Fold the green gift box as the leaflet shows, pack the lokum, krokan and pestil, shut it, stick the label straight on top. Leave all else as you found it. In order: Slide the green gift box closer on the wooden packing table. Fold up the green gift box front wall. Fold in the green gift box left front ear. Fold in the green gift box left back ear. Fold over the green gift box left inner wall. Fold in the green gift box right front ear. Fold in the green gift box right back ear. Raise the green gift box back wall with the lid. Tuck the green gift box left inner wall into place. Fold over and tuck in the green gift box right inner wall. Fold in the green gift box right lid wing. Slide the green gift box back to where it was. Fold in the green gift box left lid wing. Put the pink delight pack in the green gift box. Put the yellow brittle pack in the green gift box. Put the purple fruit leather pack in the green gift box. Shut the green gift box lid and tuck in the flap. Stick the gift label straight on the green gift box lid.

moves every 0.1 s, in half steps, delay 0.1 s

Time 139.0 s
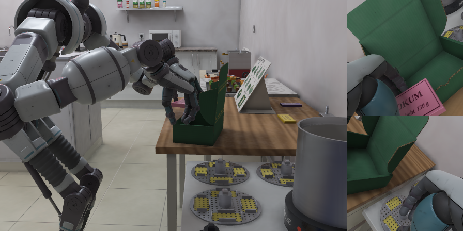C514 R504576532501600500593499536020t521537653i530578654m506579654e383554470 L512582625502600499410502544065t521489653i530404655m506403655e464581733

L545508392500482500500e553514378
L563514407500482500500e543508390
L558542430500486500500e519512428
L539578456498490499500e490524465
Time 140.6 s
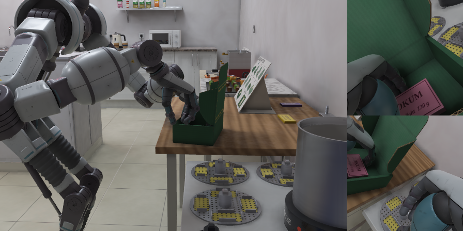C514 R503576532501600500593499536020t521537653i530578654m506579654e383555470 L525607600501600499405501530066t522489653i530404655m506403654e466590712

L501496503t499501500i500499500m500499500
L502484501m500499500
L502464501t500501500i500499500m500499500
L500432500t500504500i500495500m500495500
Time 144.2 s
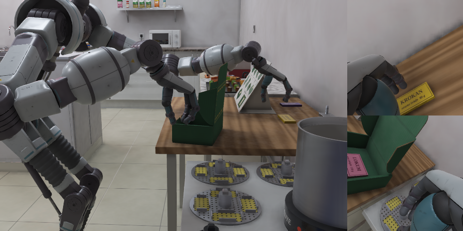C514 R504576532501600500593499536020t521537653i530578654m506579654e383555470 L624586655501600499400501503082t521493653i530391654m505391654e496553708

L554522494
L527510496
hold
hold
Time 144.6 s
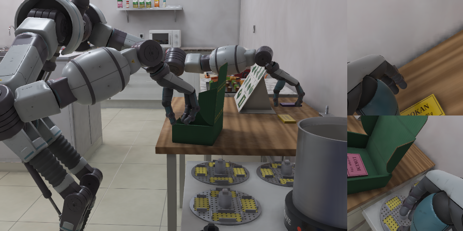C514 R504576532501600500593499536020t521537653i530578654m506579654e383555470 L636591655501600500400501503082t521493653i530391654m505391654e502545696

hold
hold
hold
hold
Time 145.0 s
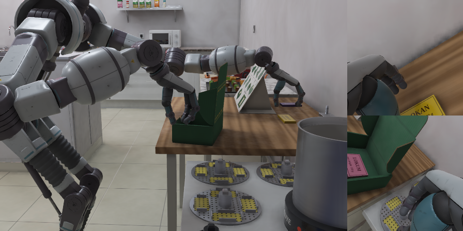C514 R504576532501600500593499536020t521537653i530578654m506579654e383555470 L636591655502600500400502503082t521493653i530391654m505391654e502545696

L503500499
hold
hold
hold
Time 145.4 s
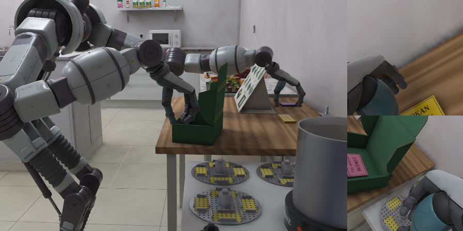C514 R504576532501600500593499536020t521537653i530578654m506579654e383555470 L637591655502600500400502503082t521493653i530391654m505391654e502545695

L499510502t500499500i500501500m500501500
L501526504t500497500i500503500
L503550509t500499500i500501500
L505566510
L503570511
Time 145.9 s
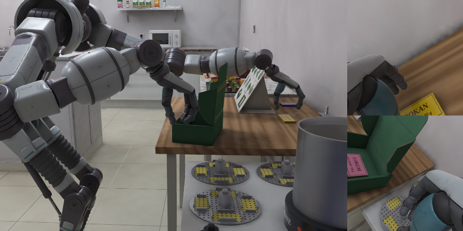C514 R503576532501600500593499536020t521537653i530578654m506579654e383555470 L637597656502600500400502503079t521492653i530393654m505392655e501547694

L502558507e496508492
L501540503e499504496
L502528501
L500518500
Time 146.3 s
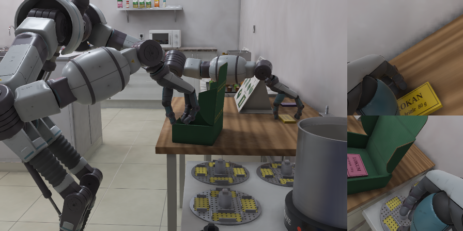C514 R503576532501600500593499536020t521537653i530578654m506579654e383555470 L637607657502600500400502503080t521492653i530392654m505392655e501548692

hold
hold
hold
hold
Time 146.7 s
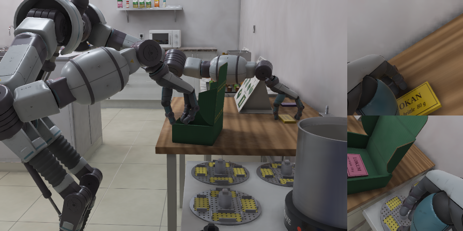C514 R503576532501600500593499536020t521537653i530578654m506579654e383555470 L637607657501600500400501503079t520492653i530392654m505392655e502547691

L499512502t501496500i500505500m500504500
L499508502t501495500i500506500m500505500
Lt501495500i500506500m500505500
Lt501494500i500505500m500505500
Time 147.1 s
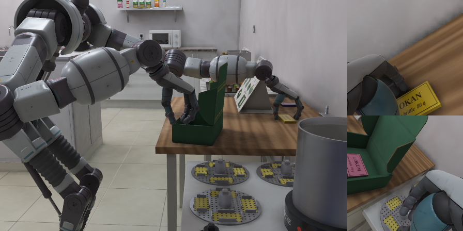C514 R503576532501600500593499536020t521537653i530578654m506579654e383555470 L637607657501600500400501503074t521491653i530397654m506396655e502547692

Li500505500m500505500
Li500505500m500505500
Lt500494500i500505500m500505500
Lt500494500i500505500m500505500
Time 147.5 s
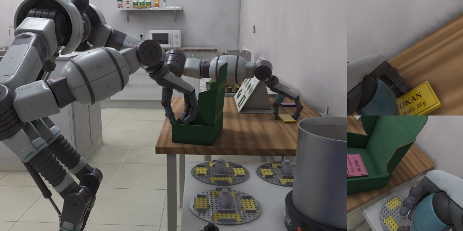C514 R503576532501600500593499536020t521537653i530578654m506579654e383555470 L637607657501600500400501503066t521489653i530404654m506403655e501548692

Lt500494500i500505500m500505500
Lt500493500i500504500m500505500
Li500504500m500505500
Lt501493500i500504500m500505500
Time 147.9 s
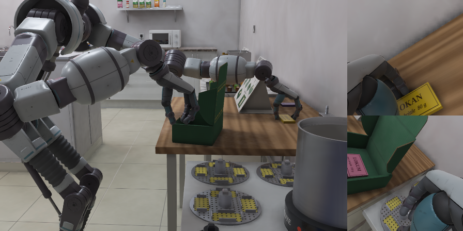C514 R503576532501600500593499536020t521537653i530578654m506579654e383555470 L637607657501600500400501503059t521488653i530409654m506409655e501548692

Lt501493500i500504500m500505500
Lt501493500i500504500m500505500
Lt500498500i500504500m500500499
Lt500495500i500501500m500501499
Lt501490500i500502499m500502499
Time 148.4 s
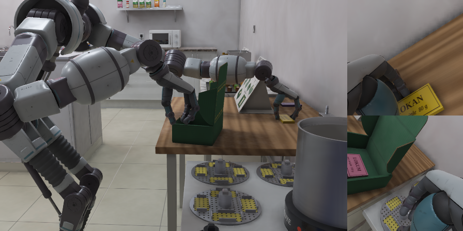C514 R503576532501600500593499536020t521537653i530578654m506579654e383555470 L637607657501600500400501503053t521486653i530414655m506413654e501548692

Lt501485499i500505498m500504499
Lt501484499i500506499
Li500506499m500504499
Lm500505499
Lt501485499i500507499
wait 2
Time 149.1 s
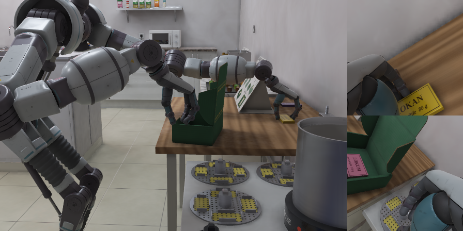C514 R503576532501600500593499536020t521537653i530578654m506579654e383555470 L637607657501600500400501503050t521485653i530414654m505414654e501548692

L502496501
L502476501
L502438501
L498400499
L483384501
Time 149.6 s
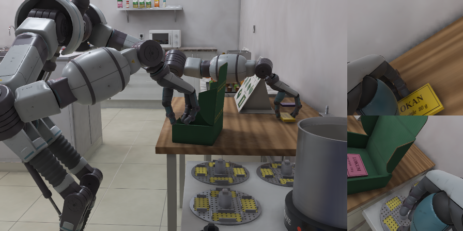C514 R504576532501600500593499536020t521537653i530578654m506579654e383555470 L638600657502600500400502503050t521484653i530414655m505414654e502546695

L460390500500504500500
L430420501499506502500e476522576
L403450501499508502500e461540590
L384478501499510502500e450554591
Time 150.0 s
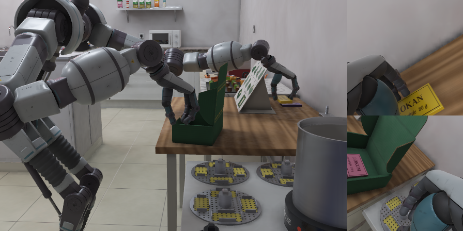C514 R504576532501600501593499536020t521537653i530578654m506579654e383555470 L628580657503600501400503506050t521484653i530414655m505414654e497550710

L377490499499510502500e446554584
L377496499499510504500e444548577
L377498497499512504500e446540571
L377498497499512504500e447536567
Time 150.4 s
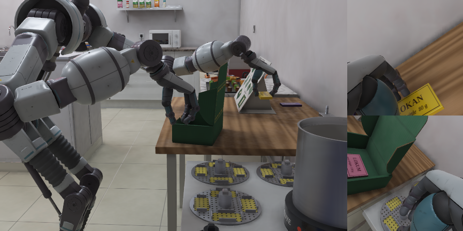C514 R504576532501600501593499536020t521537653i530578654m506579654e383555470 L604578656504600500401504512050t521484653i530414655m505414654e486560726

L377500497499514504500e446532565
L377502499499516504500e445526562
L377502499499518504500e445520562
L377506497499520504500
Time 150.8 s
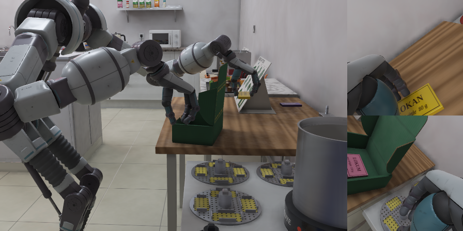C514 R504576532501600501593499536020t521537653i530578654m506579654e383555470 L582577656504600500402504521050t521484653i530414655m505414654e478565736

L377506497501520504500
L377506497501520504500
L377506497499520502500
L377506497499520502500
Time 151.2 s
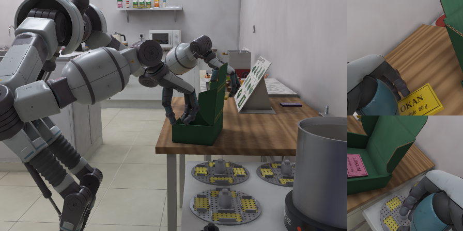C514 R504576532501600501593499536020t521537653i530578654m506579654e383555470 L555578655503600500406503535050t521484653i530414655m505414654e463569750

L377504497499520504500e445498554
L378506487499518504500e455498542
L383508471499516502500e465506525
L398510445e487524488
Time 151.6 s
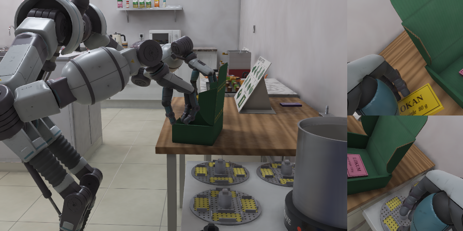C514 R503576532501600500593499536020t521537653i530578654m506579654e383555470 L530579653503600499412503547050t521484653i530414655m505414654e453570759

L418508420e513536452
L438510398501498504500e537546417
L452512386501494504500e548550396
L468510381499490502500e552546382
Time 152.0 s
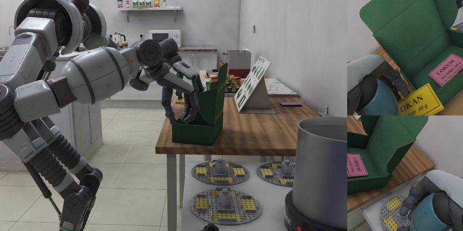C514 R503576532501600500593499536020t521537653i530578654m506579654e383555470 L516581639503600499413503548050t521484653i530414655m505414654e455575751

L483510381500488500500
L513510387500484500500
L544508394500482500500
L561524408500482500500
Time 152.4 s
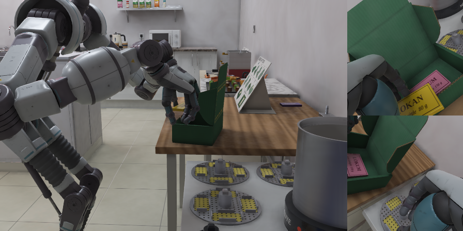C514 R503576532501600500593499536020t521537653i530578654m506579654e384554470 L513583616502600499409502541050t521484653i530414655m505414654e466584726

L562542423500484500500e523508421
L543568451e498516461
L521584479499496497500e475524498
L504582499t499486498m501504499e465526518
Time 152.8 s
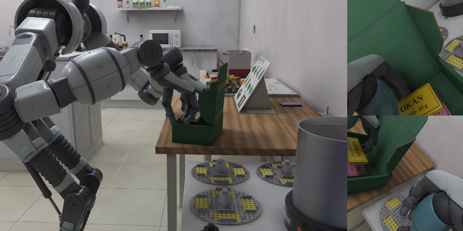C514 R504576532501600500593499536020t521537653i530578654m506579654e383555470 L524593600501600500405501531050t521484653i530414655m505414654e470587709

L498558506
L501528504
hold
hold
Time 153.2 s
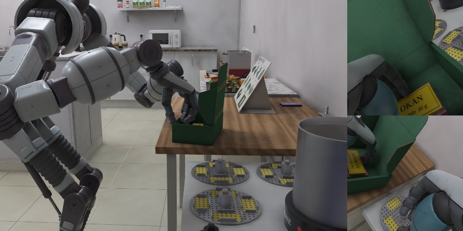C514 R503576532501600500593499536020t521537653i530578654m506579654e383555470 L525603600502600500405502530050t520483653i530414655m506413655e466590711

Lt502486499m500505499
hold
Lt501491500i500505499m500503500
Lt500498500i500501500m500501500
L500500500t499500500i500499500m500499500
Lt500501500
L500494500i500499500m500499500
L500482500t500501500i500499500m500499500
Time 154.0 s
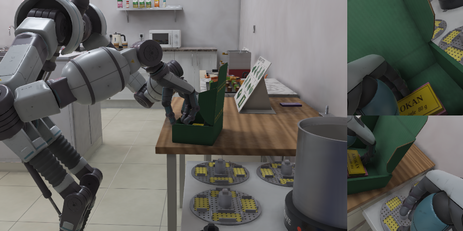C514 R504576532501600500593499536020t521537653i530578654m506579654e383555470 L524603600502600500405502530054t520486653i530412655m506411655e466590711

L500458500t500503500i500496500m500496500
L500426500t501506500i500490500m500490500
L493408508t501504500i500488500m500489499e538470487
L474414529t501501500e526474510
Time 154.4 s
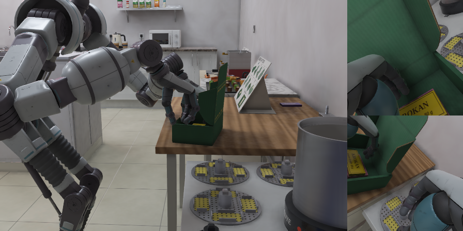C514 R504576532501600500593499536020t521537653i530578654m506579654e383555470 L524590600503600499405503530067t521490653i530403655m506402655e471586709

L453438556t501498500e503484537
L441460580t501497500e481496561
L443478593499498502500t500497500e466500580
L462490606501494503500t500497500e458496592
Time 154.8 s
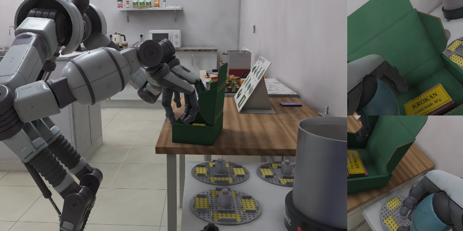C514 R503576532501600501593499536020t521537653i530578654m506579654e383555470 L514580614503600499405503530068t521487653i530399655m506399654e468585720

L483496612501492503500e454488599
L503498616501492503500e453480603
L513502617501490503500e448476603
L520500615501490503500e448470599
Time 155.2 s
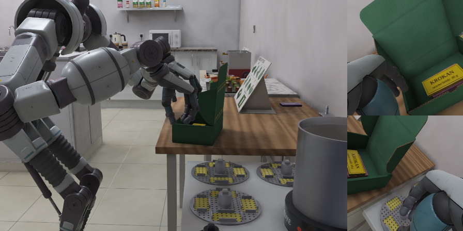C514 R504576532501600501593498536020t521537653i530578654m506579654e383555470 L513579637502600499403502524067t521486653i530399655m506399654e458582740

L520500615502490501500e444464598
L518502615502490501500e440462596
L518500615502490501500e437456593
L520500615500490500500e434450588
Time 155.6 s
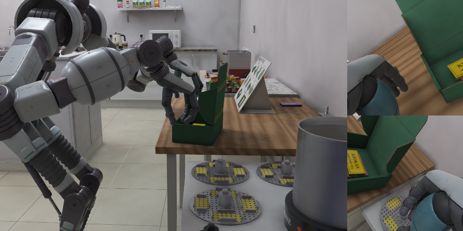C514 R504576532501600501593498536020t521537653i530578654m506579654e383555470 L516579660501600500402501518067t521486653i530399655m506399654e446574760

L520500615500490500500e433446586
L518502615499490502500e432442581
L518498615502490501500e433436578
L520498615502488501500e433430571
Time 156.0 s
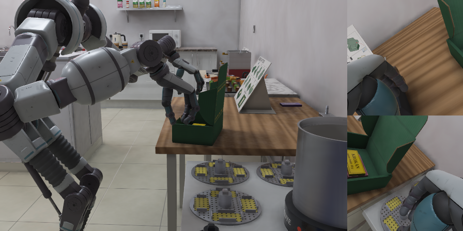C514 R504576532501600501593498536020t521537653i530578654m506579654e383555470 L520579680501600499401501512067t521486653i530399655m506399654e436566773

L518500615500488500500
L518500615500490500500
L518502615500490500500
L520500615502490501500
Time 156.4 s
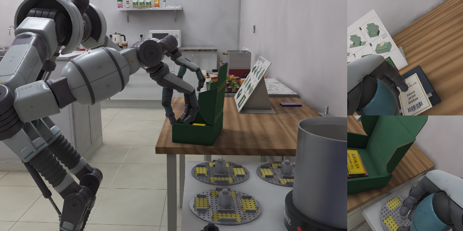C514 R503576532501600501593499536020t521537653i530578654m506579654e383555470 L523579703500600500400500505067t521486653i530399655m506399654e422551787

L519500613502490501500
L519500613500490500500
L515500604500490500500e459396535
L513498580500492500500
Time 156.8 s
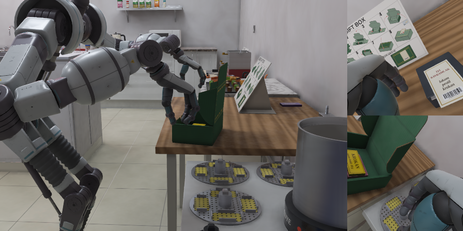C514 R504576532501600501593499536020t521537653i530578654m506579654e383555470 L527579728500600500400500497067t521486653i530399655m506399654e409528798

L507498550
L505500525
hold
hold
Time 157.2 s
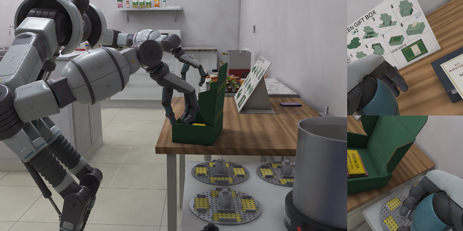C514 R504576532501600500593499536020t521537653i530578654m506579654e383555470 L528578735500600500400500495067t521486653i530399655m506399654e407519800

hold
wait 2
L497500501
hold
hold
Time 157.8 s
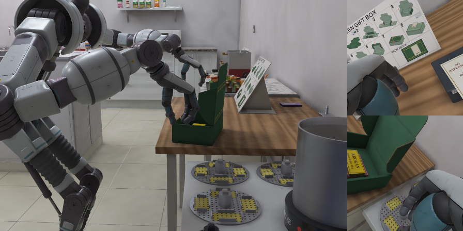C514 R504576532501600500593499536020t521537653i530578654m506579654e383555470 L528578735500600500400500495067t521486653i530399655m506399654e407519800

hold
L500502500t502499500i500498500
Lt525490501i501482498m500491502
Lt556460490i503455489m500472504
Lt564432469i505445480m500434488
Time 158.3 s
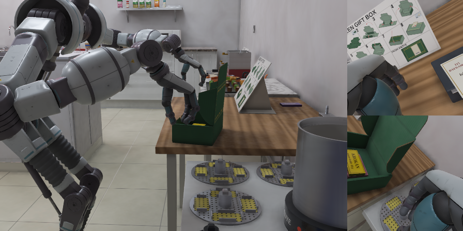C514 R504576532501600500593499536020t521537653i530578654m506579654e383555470 L528578735500600500400500495070t538480654i531387654m506393656e406518800

Lt538415450i506448470m500430475
Lt492421446i504472480m501449471
Lt479452466m501477482
Lt488483487i501493493m500491491
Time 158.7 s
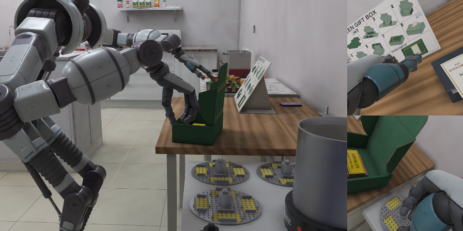C514 R504576532501600500593499536020t521537653i530578654m506579654e383555470 L528578735500600500400500495035t579377594i537328625m506314630e406518800

Lt493496499m500496496
hold
Lt495498500i500499498 B503497499
Lt498499499i500499498 B507492497
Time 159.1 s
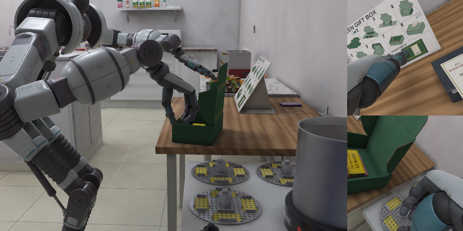C514 R504575532501600500593499536020t521537653i530578654m506579654e383555470 L528578735500600500400500495036t573373593i538323620m506310626e407518800

Li500500499 B511486496
B515481494
B520476493
B523471491
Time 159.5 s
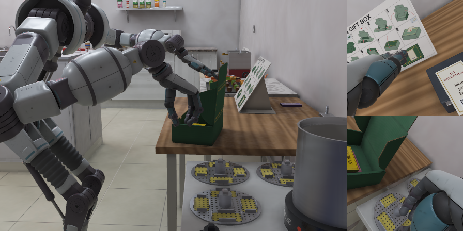C514 R506576524501600500594499535020t521537653i530578654m506579654e385555465 L534578727500600500400500496036t572372592i538323619m506310626e412518795

B526468491
B528465489
B531463489
B532460488
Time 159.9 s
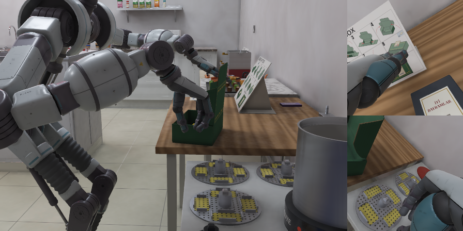C514 R514576504501600500595499532020t521537653i530578654m506579654e391555447 L548578706500600500400500500036t572372592i538323619m506310626e429518776

B533460488
B532459487
B532460488
B531462488
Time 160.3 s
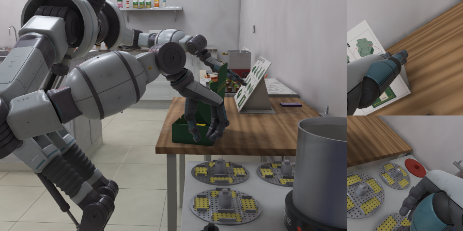C514 R522576482501600500596499529020t521537653i530578654m506579654e397555429 L563579682500600500400500503036t572372592i538323619m506310626e446518757

B529464489
B527467490
L499500502500498500500 B524470491
B521474492
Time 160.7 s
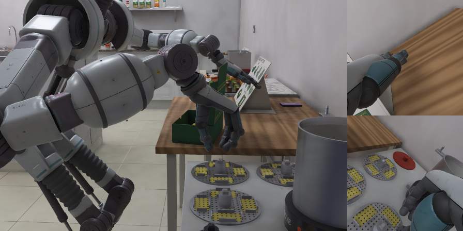C514 R528576463501600500597499526020t521537653i530578654m506579654e402555414 L574578663500600500400500505036t572372592i538323619m506310626e460519740

L499500502500500500500 B517479493
B514484495
B509489497
B505494499
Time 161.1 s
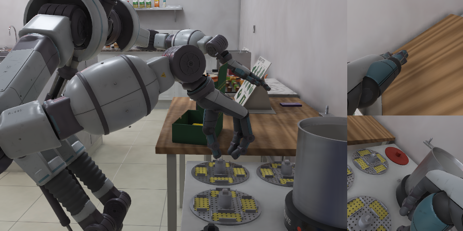C514 R531576453501600500597499524020t521537653i530578654m506579654e404555406 L580579652500600500400500507036t572372592i538323619m506310626e467519731

hold
hold
hold
L500500500
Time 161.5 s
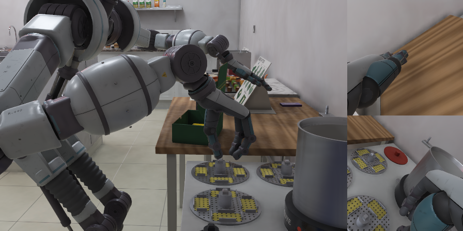C514 R531575453501600500597499524020t521537653i530578654m506579654e404555406 L580578652500600500400500507036t572372592i538323619m506310626e468519731

hold
hold
hold
hold
L516508503502496501500
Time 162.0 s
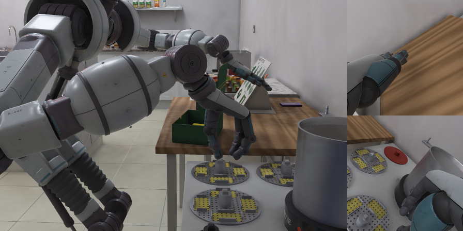C514 R531576453501600500597499524020t521537653i530578654m506579654e404555406 L580578652500600500400500507036t572372592i538323619m506310626e468519731

L535516503502492501500
L558528502504488501500
L570534503506486502500
L583540503506482502500
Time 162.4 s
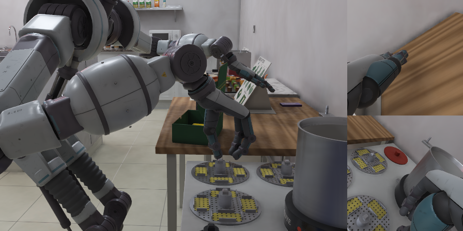C514 R531576453501600500597499524020t521537653i530578654m506579654e404555406 L588582652499600502400499501036t572372592i538323619m506310626e475538724

L594542502508480502500
L602546503508478502500
L608550505510478501500
L605550512508474501500
